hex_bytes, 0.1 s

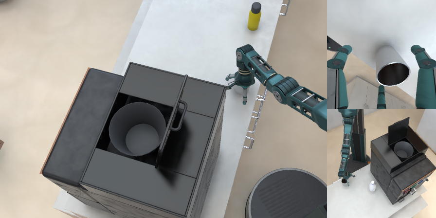R 219 1745 880, 3 99 14, -1 -14 99, 148, tips 0 -84 153, 73 42 153, -73 42 153. Camera 1828, -9 91 40, 100 10 0

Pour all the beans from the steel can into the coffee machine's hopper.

8068397FC7F98AC880000800800800800800800800800800
